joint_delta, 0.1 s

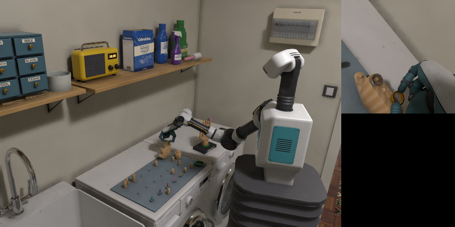R joints 30 27 79 29 -73 -6, 577 -424 961, 0 0 -100, 100 1 0, 9, tips 18 30 106, 18 63 108, 6 45 63, -10 42 56, -22 42 51. Torso joints 430. Base. Camera 179 1122 1761, 22 -91 -35, -97 -25 3

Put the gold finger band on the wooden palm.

R500498491499508498491t500507497i501493496m500500500r500500500l500500500 B500500500
